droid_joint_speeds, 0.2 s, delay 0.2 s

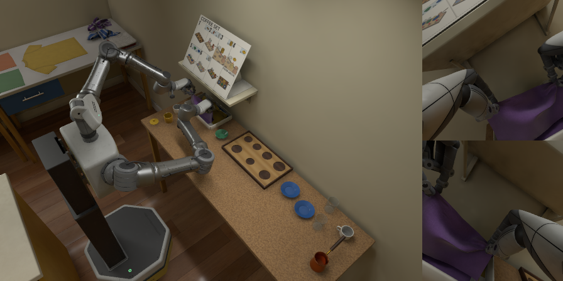R joints 69 23 -72 91 3 -76 90, 770 61 108, 52 7 -85, 86 0 52, 0, tips 17 40 135, 18 54 135, 7 48 68, -12 47 61. L joints 108 64 -115 105 -159 41 -68, 756 228 151, 51 -9 -85, -85 4 -52, 0, tips 17 -41 133, 19 -57 134, 7 -49 68, -11 -47 60. Torso joints 651. Base. Camera -72 -1060 1360, 40 54 -74, 79 -61 -1

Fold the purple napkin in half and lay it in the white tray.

[0.02, 0.00, -0.08, -0.08, 0.00, 0.08, 0.07, 1.00, 0.000, 0.000, 0.000, 0.000, 0.000, 0.000, 0.000, 0.000, 0.000, 0.000, 0.000, 0.000, -0.01, -0.10, -0.07, -0.14, -0.07, -0.07, 0.10, 1.00, 0.000, 0.000, 0.000, 0.000, 0.000, 0.000, 0.000, 0.000, 0.000, 0.000, 0.000, 0.000, 0.006, 0.000, 0.000, 0.00]
